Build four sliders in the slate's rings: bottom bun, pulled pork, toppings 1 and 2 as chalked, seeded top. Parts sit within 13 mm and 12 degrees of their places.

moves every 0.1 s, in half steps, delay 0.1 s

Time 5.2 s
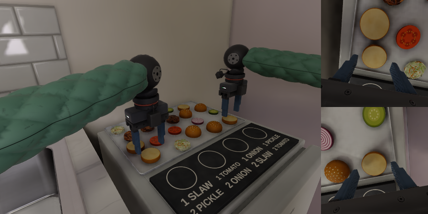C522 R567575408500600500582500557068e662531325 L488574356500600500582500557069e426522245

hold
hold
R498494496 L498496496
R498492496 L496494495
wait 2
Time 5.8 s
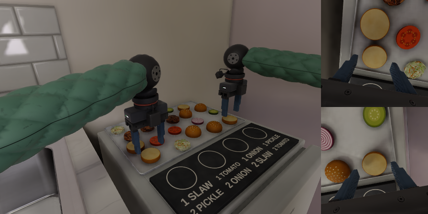C522 R566574408500600500582500557068e662531325 L488574355500600500582500557069e426522244

hold
R498512499 L499512497
R498528499 L499528497
R499536497 L499536497
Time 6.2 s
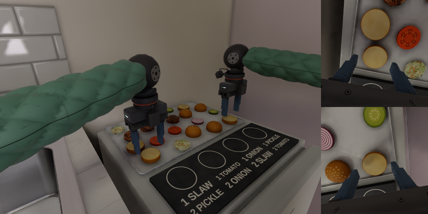C522 R566576408500600500582500557068e662531324 L487576355500600500582500557069e427523244

R498530499 L498532499
R498522499 L499524497
R498514499 L499516497
R499506497
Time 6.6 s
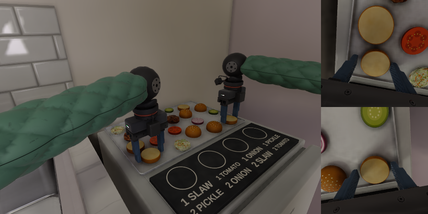C522 R566582408500600500582500557068e661533323 L487582355500600500582500557069e428524243

L499500497
hold
hold
R499496497500500500487 L499498497500500500486
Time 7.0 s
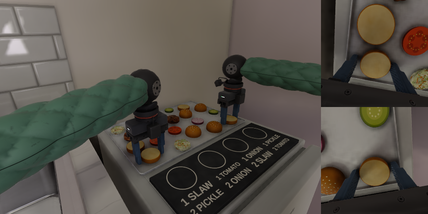C522 R566583408500600500582500557068e661533323 L487583355500600500582500557069e428524243

hold
hold
hold
hold
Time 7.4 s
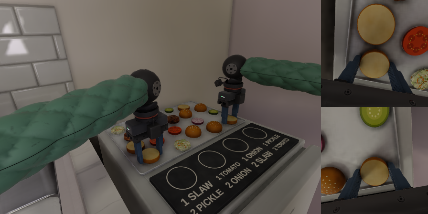C522 R566583408500600500582500557055e661533323 L487583355500600500582500557056e428524243

hold
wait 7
R502482494 L508478496
R504470488 L522460496
R510462471 L550450491
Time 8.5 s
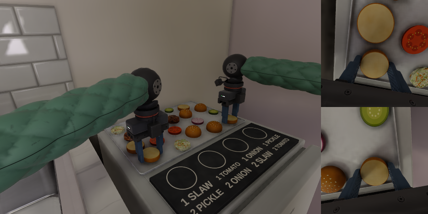C522 R566581407500600500582500557055e662532323 L489580355500600500582500557055e428524244

R520464453 L575454486
R529472437 L595462483
R530482428 L602472483
R528496427 L603488481e550518537
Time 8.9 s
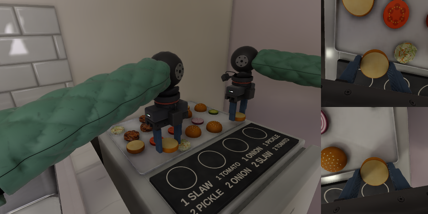C522 R572575396500600500582500557055e671533318 L507572353500600500582500557055e435527249

R525502432 L603496481
R523508443 L589508484
R520510450 L582518486
R513514463 L558528489
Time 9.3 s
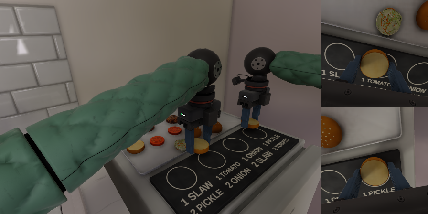C522 R577577384500600500582500557055e679534310 L526574350500600500582500557055e445532254

R509516472 L537534492
R504514483 L519530494
R500510493 L505520496
L497510498
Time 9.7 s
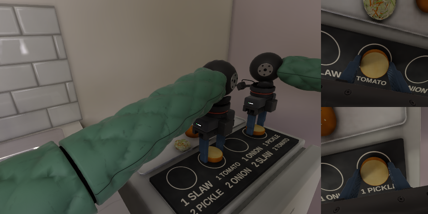C522 R578581381500600500582500557055e681534308 L532580349500600500582500557055e449534253

hold
hold
R501498498
hold
hold
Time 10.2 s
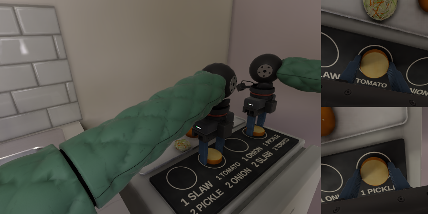C522 R578581381500600500582500557055e681534308 L531581349500600500582500557055e449535253

hold
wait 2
R499498497500500500513 L499498497500500500513
hold
hold
